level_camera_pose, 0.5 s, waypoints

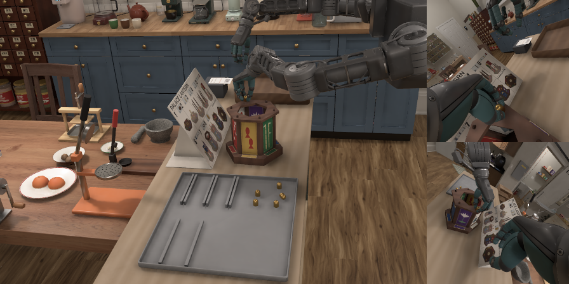R 77 692 1991, 0 100 0, -59 0 -81, 28, tips 15 26 124, 24 68 125, 6 69 125, -10 41 66. L 73 777 1769, -1 100 0, 73 0 -69, 8, tips 15 -34 125, 25 -57 126, 6 -57 125, -10 -43 56. Base. Camera 988, -4 48 88, 100 7 0
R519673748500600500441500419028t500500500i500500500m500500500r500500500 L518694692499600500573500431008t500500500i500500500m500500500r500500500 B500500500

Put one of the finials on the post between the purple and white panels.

R519673748500600500441500419027m500499499 L518694692499600500573500431025t500506500i500489500m500491500r500502504
